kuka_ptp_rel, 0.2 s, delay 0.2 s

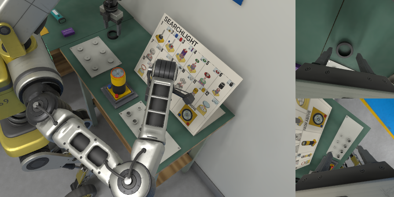R joints 109 72 -95 121 -78 98 -92, 353 -295 183, 0 0 -100, -62 -78 0, 80. L joints 94 58 -106 96 -89 77 -119, 460 309 43, 0 1 -100, 39 -92 -1, 76. Torso joints 355. Base. Camera 89 -610 860, 32 46 -83, 87 -49 6

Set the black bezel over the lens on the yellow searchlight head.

R: PTP_REL {A1 0.05, A2 -0.01, A3 0.04, A4 -0.04, A5 0.06, A6 0.07, A7 -0.01}
L: PTP_REL {A1 0.03, A2 -0.67, A3 -2.39, A4 -0.62, A5 0.01, A6 -2.37, A7 -0.01}
